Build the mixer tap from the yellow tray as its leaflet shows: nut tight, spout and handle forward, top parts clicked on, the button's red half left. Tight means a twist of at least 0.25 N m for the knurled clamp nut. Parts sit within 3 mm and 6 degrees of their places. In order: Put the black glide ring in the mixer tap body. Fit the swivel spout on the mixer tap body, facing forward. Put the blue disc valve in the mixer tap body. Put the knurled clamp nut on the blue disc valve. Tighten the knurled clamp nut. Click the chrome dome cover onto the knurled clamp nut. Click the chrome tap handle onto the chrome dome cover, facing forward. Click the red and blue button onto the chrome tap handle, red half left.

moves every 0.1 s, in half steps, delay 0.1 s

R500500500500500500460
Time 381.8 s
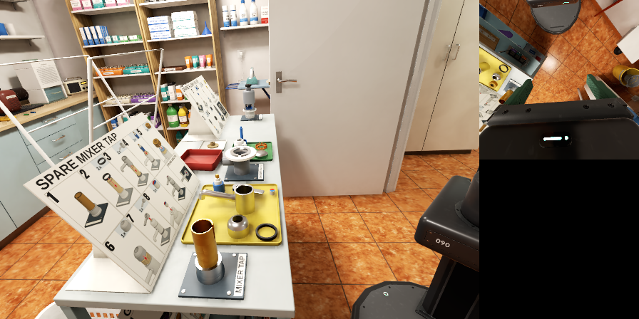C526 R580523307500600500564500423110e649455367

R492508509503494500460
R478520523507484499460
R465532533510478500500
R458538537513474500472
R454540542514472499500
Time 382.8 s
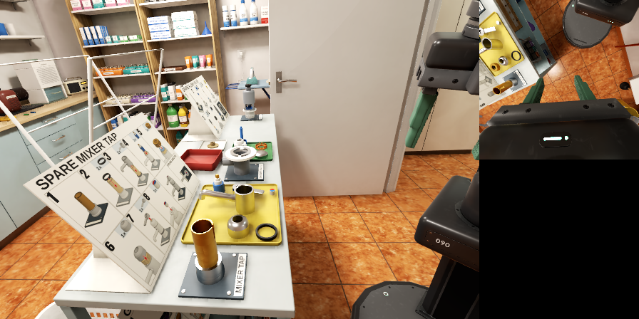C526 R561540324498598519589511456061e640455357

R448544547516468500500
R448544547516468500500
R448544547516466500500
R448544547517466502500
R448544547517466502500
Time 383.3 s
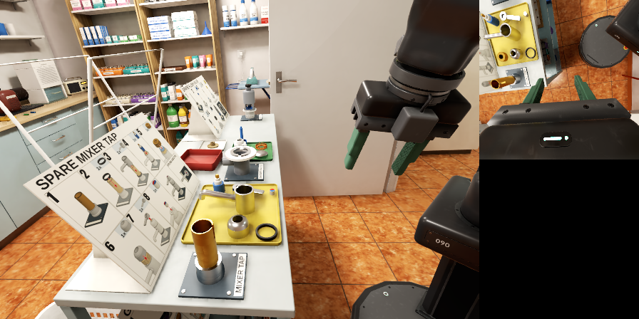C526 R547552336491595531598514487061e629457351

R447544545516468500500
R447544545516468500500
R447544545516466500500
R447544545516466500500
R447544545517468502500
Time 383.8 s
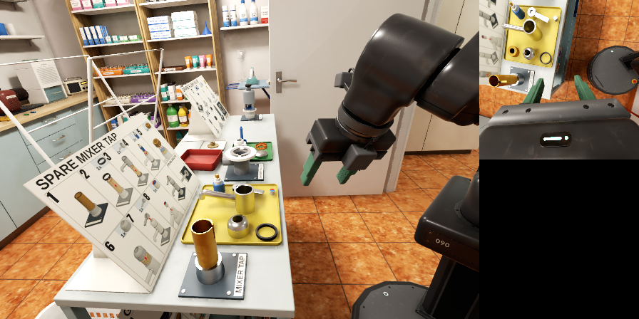C526 R532564348481590540597512519061e617460347

R447544545517468502500
R447544545516466500500
R445542544516466500500
R447542542516466500500
R448544541516468500500
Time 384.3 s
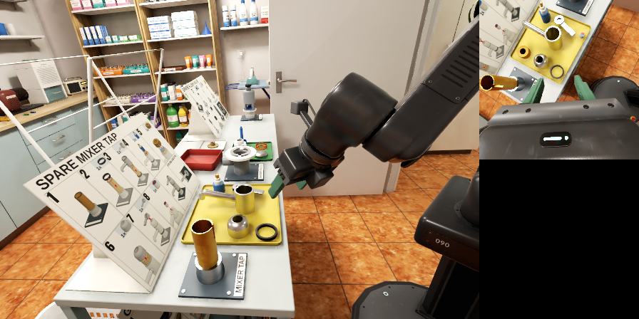C526 R517576361469583545587506549061e603465346

R450544540514470502500
R461540531511476501500
R477534519507484502500
R489522509504490502500
R495510504
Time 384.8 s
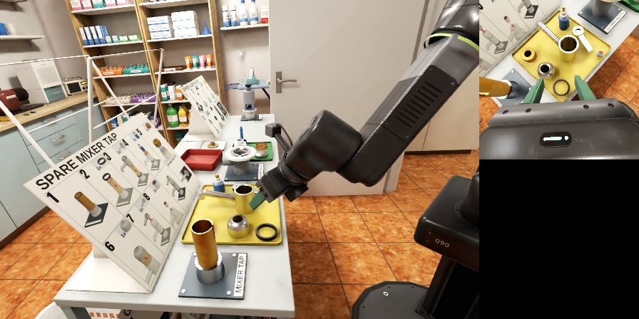C526 R507587369459579546575500566061e590471348

hold
hold
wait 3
R504496499
hold
hold
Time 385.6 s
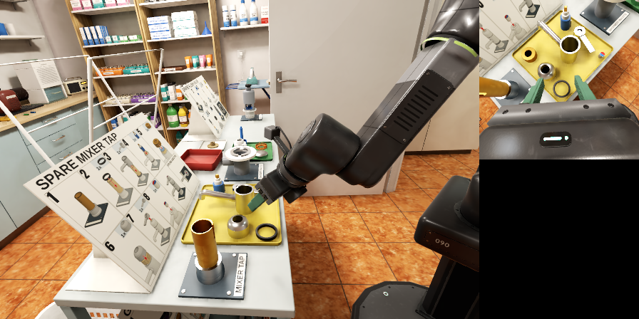C526 R506587369458578546574500567061e589472349

R503500500
hold
R503506500
R504530502
R505560503
R505580503
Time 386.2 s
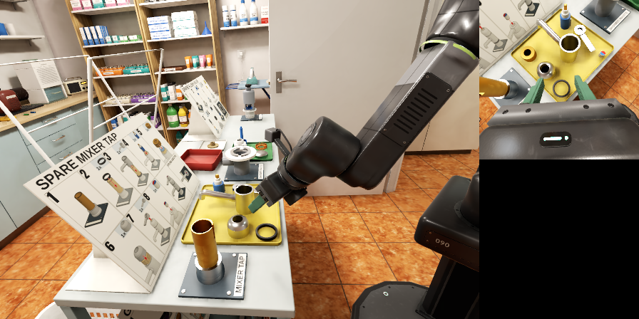C526 R507590369458578546574500567061e587473349

R503584500
R503566500500498500500
R503544500
R503520500
R502506499
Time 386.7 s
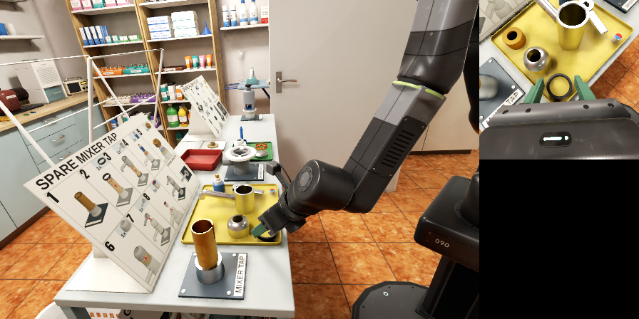C526 R507609369458578546574500568061e574483349

R502500499
hold
hold
R503498500501500502460
R503498500501500502460
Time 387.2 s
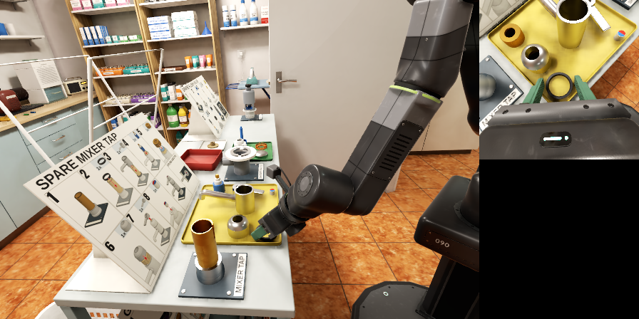C526 R507610369458578546574500568061e573484349

R503498500500500500460
hold
R503498500500500500460
R503498500500500500490
R503498500500500500490
R502484499500500500490
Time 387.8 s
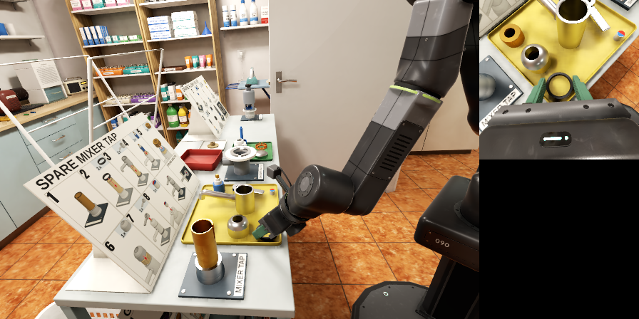C526 R507610369458578546573500568053e573484349

R502460499500498500500
R502432499
R503408500500496500500
R495396494500494500500
R483394483500492500500
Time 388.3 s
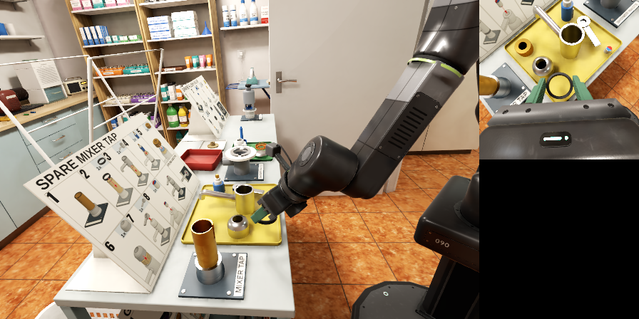C526 R507594369457578544572500570053e583476349

R461412464500490500500
R438436448500486500500
R421460433501484502500
R415474429501484502500
R415480429500484500500
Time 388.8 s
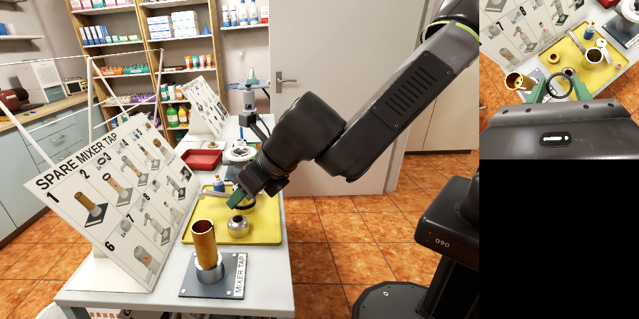C526 R492576357452578539563500578053e590472346

R419482431500484500500
R436490446500488500500
R458502464500492503500
R479506481
R493504491498498501500
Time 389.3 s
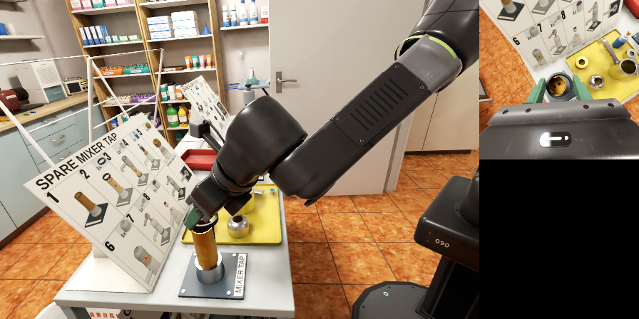C526 R475575342448578534555500584053e581480339

R500500497500498500500
hold
R503498500
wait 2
R501500502
R501502502
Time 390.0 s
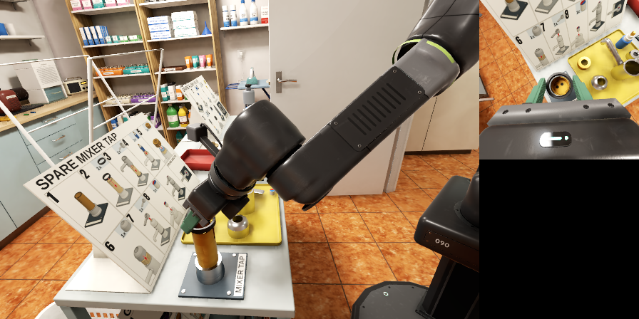C526 R474575342448578534554500584053e580481338

R503506500
R503508500
R503510500
R503510500
R503510500
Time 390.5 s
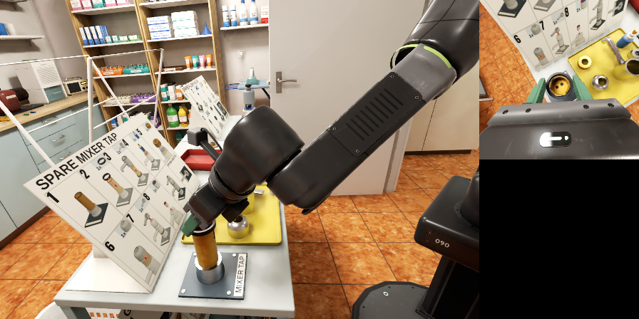C526 R474577342448578534554500584053e579481338

hold
hold
hold
R503522500
R503546500
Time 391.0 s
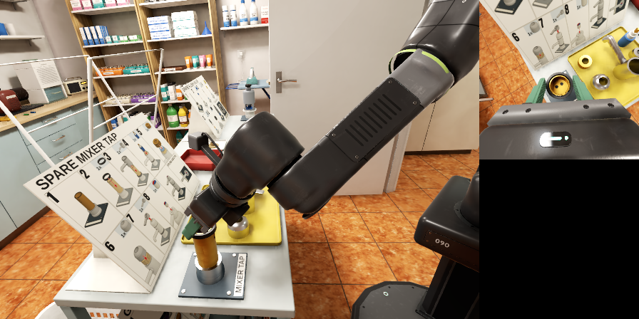C526 R474581342448578533554500584053e578483338

R503564500
R503566500
R503560500
R503548500
R503532498
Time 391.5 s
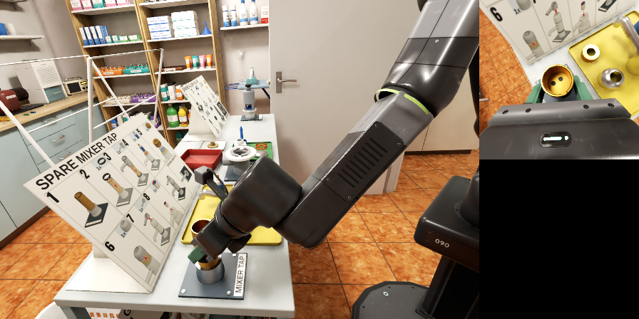C526 R474596342448578534554500584053e572489336

R504520499
hold
R503502500
hold
hold
R502500499500500500514
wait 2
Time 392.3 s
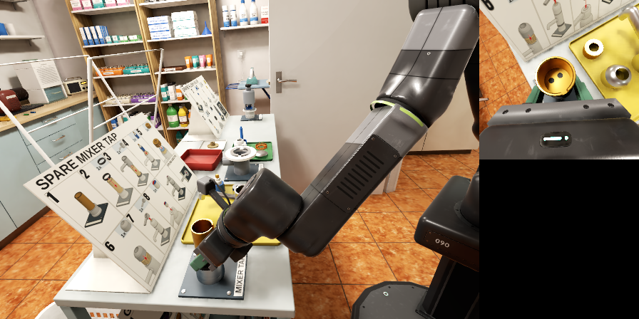C526 R474600342448578533554500584053e569491336

hold
hold
hold
R503480500499500498500
R503452500498502497500
R504422499495502494500
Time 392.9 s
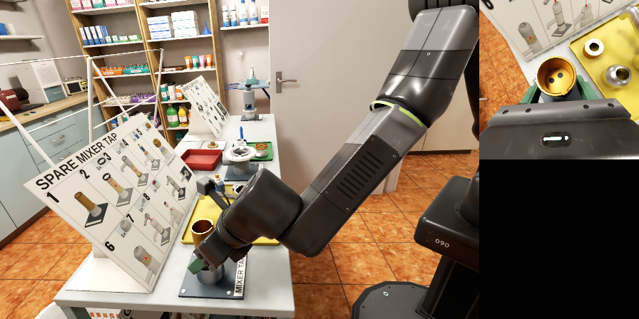C526 R474599342448579533554500584067e570491336

R504402499494502492500
R507394502493502491500
R509396511491502489500
R517426535490504485500
R531476567485506478500
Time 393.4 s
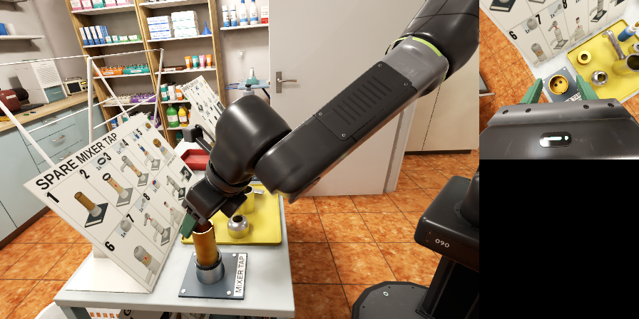C526 R475575343455584529555501583067e580480339

R540514591483506475500
R542524597481506477500
R545524597483506475500
R543524596483506475500
R543524596483506475500
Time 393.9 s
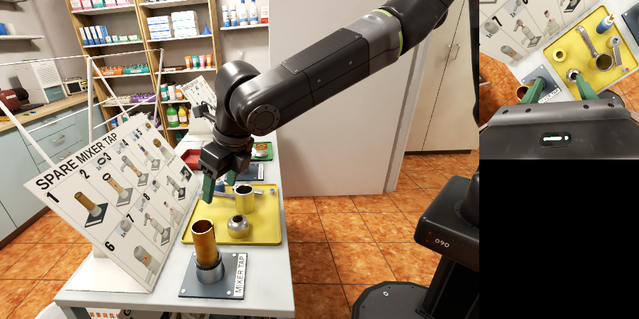C526 R484575365475595517560501580067e581477352

R543524596483506475500
R541528590484506477500
R538536580485506478500
R529540556489504483500
R515538529
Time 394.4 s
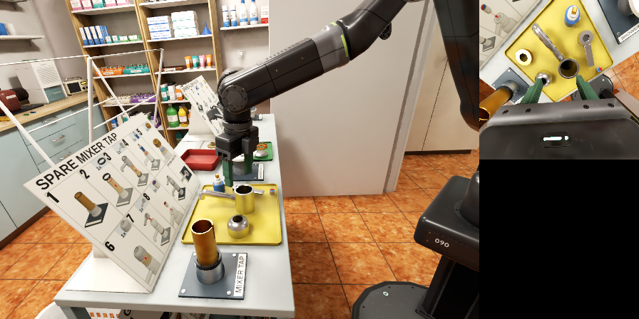C526 R494584389497600502564500577067e575481367

R506530508
R504516499500500500500
hold
hold
hold
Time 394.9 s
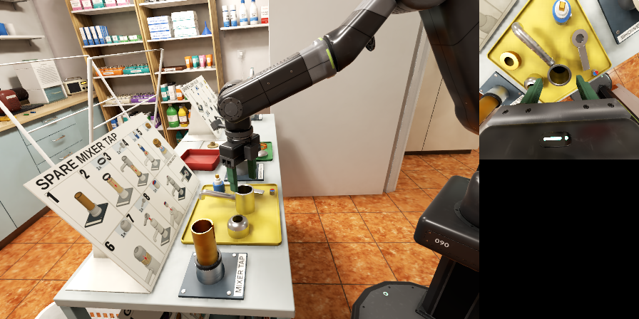C526 R496590393500600500564500576067e572484369

R501526502
R500552503
R501556502
R503540500
R504522499
R502508499
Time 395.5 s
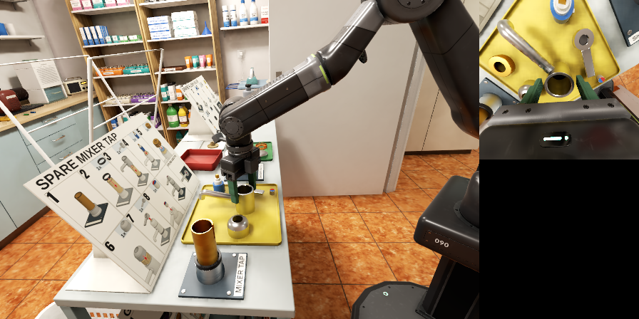C526 R496601393500600500564500576067e568488370

R502500499
hold
hold
R503498500
R503498500501500502460
R503498500501500502460
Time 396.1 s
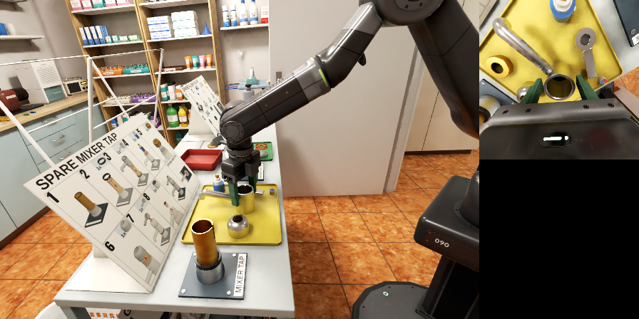C526 R496602393500600500564500576067e567489370

R502498499500500500460
hold
R503498500500500500460
R503498500500500500490
R503494500500502500490
R502476499500502500490
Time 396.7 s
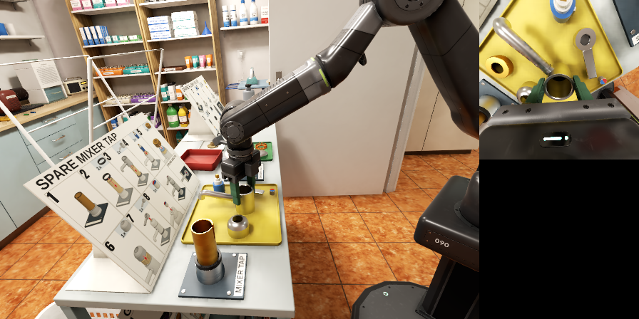C526 R496602393500600500564500577055e567489370

R500454497500504500500
R495438491500516503500
R490434485500530503500
R488444482500536500500
R488458482500538500500
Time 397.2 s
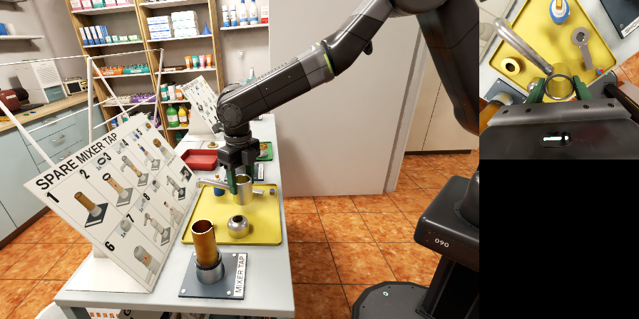C526 R494590391500600500576500565055e572484368

R489472480500538500500
R491476479500538500500
R490480478500538500500
R489482480501538502500
R489484480501538502500
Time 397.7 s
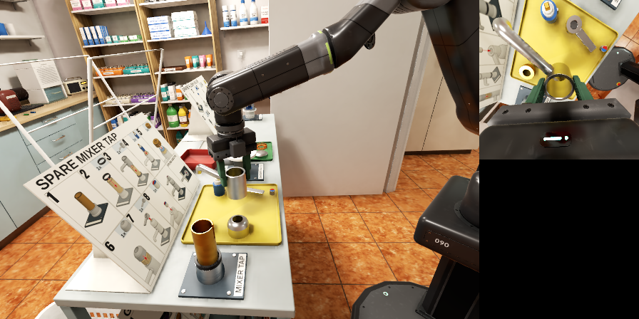C526 R491584386500600500592500538055e572484366

R491482479498536501500
R491484479498536501500
R491486479500538500500
R491486479500538500500
R493486478500538500500
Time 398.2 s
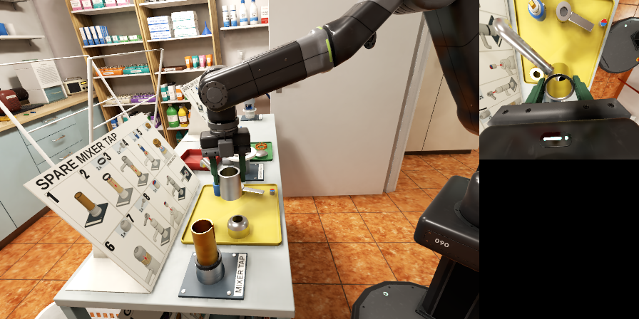C526 R488580381500600500600500504055e571485363

R493484478501538502500
R493484478501538502500
R493484478500538500500
R493486478500538500500
R493486478500538500500
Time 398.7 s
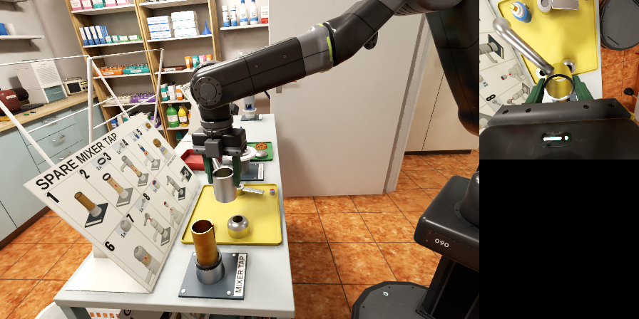C526 R484577374500600500594500465055e570486360

R494486479500538500500
R494484479500538500500
R493484478501538502500
R494486477501538502500
R494486477500536500500
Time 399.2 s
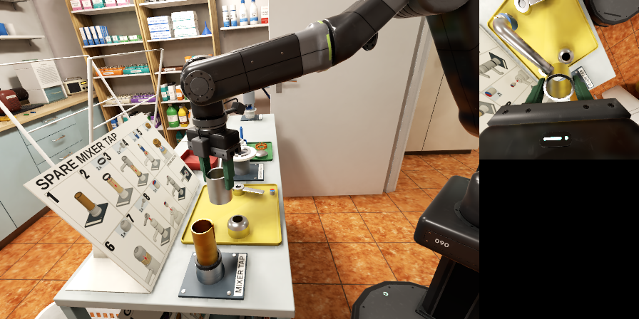C526 R482574368500600501575501434055e570486357

R495484478500536500500
R495484478498538501500
R497484477498538501500
R497484477500538500500
R496486475500538500500
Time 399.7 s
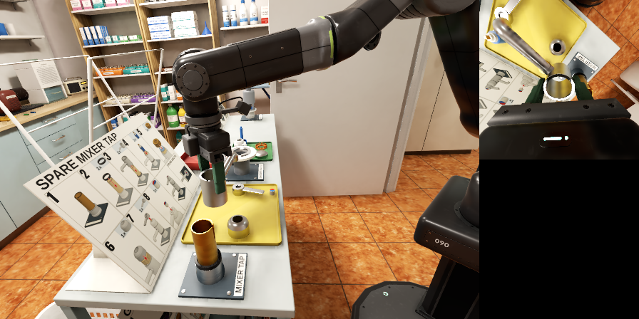C526 R480571362500600500548500412055e569487355

R496486475500538500500
R497484477500538500500
R498484478500538500500
R497484477500538500500
R497484477500538500500
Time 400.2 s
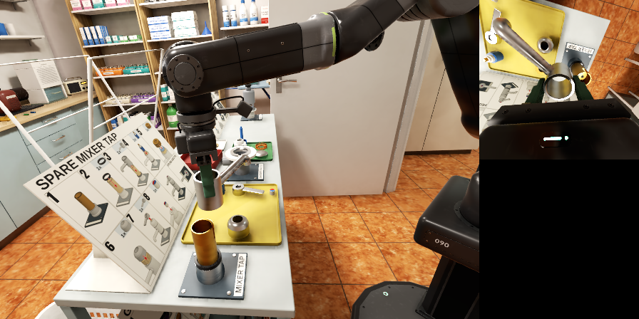C526 R478568357500600500518500402055e569488352

R498484476500538500500
R500484477500538500500
R500486477500538500500
R500486477500536500500
R498486476500536500500
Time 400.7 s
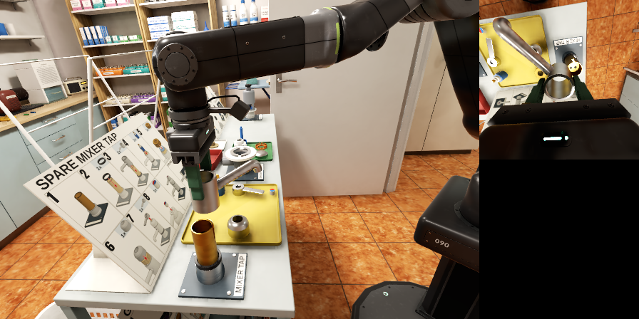C526 R477565351500600500482500402055e569488349

R498488476500538500500
R500492474500538500500
R501494476500538500500
R501498479500536500500
R502504480500534500500
